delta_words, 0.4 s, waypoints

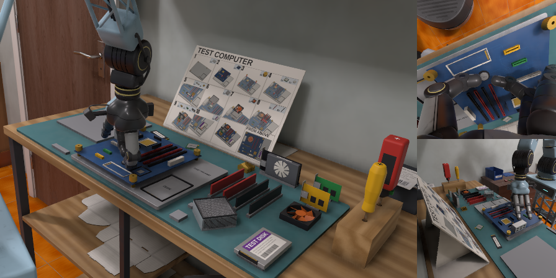R -177 468 939, -4 99 10, -41 -11 91, 18, tips 0 -22 158, 30 122 160, 0 20 160, -30 124 157. Base. Camera 514, 3 39 92, 100 -8 0

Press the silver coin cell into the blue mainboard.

R left 1 away 1 tipaway 0 close 2t500502500i500504496m500498500r500500499 B500500500
